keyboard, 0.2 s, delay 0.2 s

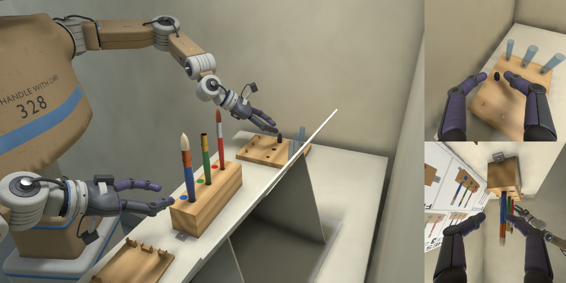R -129 372 497, 75 41 53, -58 0 82, 36, tips 0 -26 146, 0 26 147. L 158 436 900, 82 58 -2, -2 0 -100, 30, tips 0 24 146, 0 -23 146. Base. Camera 509, -3 47 88, 100 7 0

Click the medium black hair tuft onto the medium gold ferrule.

L> f1 x1
